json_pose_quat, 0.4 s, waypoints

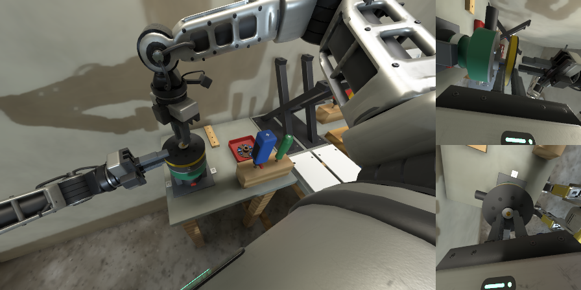R 401 -97 216, 0 0 -100, -95 -33 1, 21. L 401 -36 171, -3 -100 0, 0 0 100, 13. Base. Head -30 48. Camera 109 -39 497, 58 -33 -74, -50 -87 0
{"right": {"position": [0.401, -0.097, 0.216], "rotation": [0.003, 0.814, -0.580, -0.001], "gripper": 0.021}, "left": {"position": [0.401, -0.036, 0.171], "rotation": [0.707, 0.707, -0.011, -0.012], "gripper": 0.013}, "base": [0.000, 0.000, 0.000], "head": [-0.522, 0.836]}

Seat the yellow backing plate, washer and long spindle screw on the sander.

{"right": {"position": [0.401, -0.097, 0.200], "rotation": [-0.004, 0.814, -0.581, 0.003]}, "left": {"position": [0.400, -0.036, 0.171], "rotation": [0.708, 0.706, -0.011, -0.012], "gripper": 0.000}}
